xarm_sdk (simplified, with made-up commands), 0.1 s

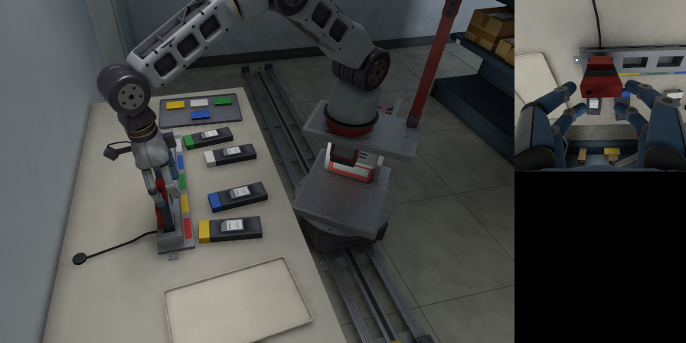R 875 -290 170, -9 12 -99, -80 -60 0, 71, tips 18 -42 147, 18 45 147, -18 29 145, -18 -29 146. Base. Camera 1335 142 744, -68 -31 -66, -42 91 0
arm.set_servo_cartesian([875.0, -290.3, 170.4, -179.9, 8.8, -52.8])
arm.set_gripper_position(478)
arm.move_thumb(18.4, -42.4, 147.0)
arm.move_index(18.4, 44.5, 147.0)
arm.move_middle(-18.4, 29.1, 145.3)
arm.move_ring(-18.4, -29.3, 145.6)
base.move(0.0, 0.0, 0.0)

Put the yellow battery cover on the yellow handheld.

arm.set_servo_cartesian([865.5, -293.6, 189.4, -179.4, 8.7, -50.2])
arm.set_gripper_position(482)
arm.move_thumb(18.4, -43.6, 147.0)
arm.move_index(18.4, 44.5, 146.0)
arm.move_middle(-18.4, 39.4, 146.1)
arm.move_ring(-18.4, -40.3, 146.6)
base.move(0.1, 0.1, 0.0)
